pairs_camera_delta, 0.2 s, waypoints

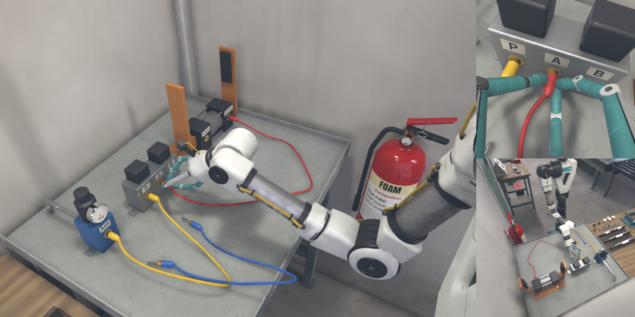R -197 69 1022, -68 32 66, 57 -35 75, 5, tips 0 -18 196, 2 3 200, -4 3 200. Base. Camera 763, -2 -76 -65

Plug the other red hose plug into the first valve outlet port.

position x=+2 y=+0 z=+2 rotation rx=+0.1 ry=+0.2 rz=+0.0 grip=+50 thumb thumb_x=+0 thumb_y=+13 thumb_z=-9 index index_x=-24 index_y=-16 index_z=-20 middle middle_x=+25 middle_y=-15 middle_z=-20
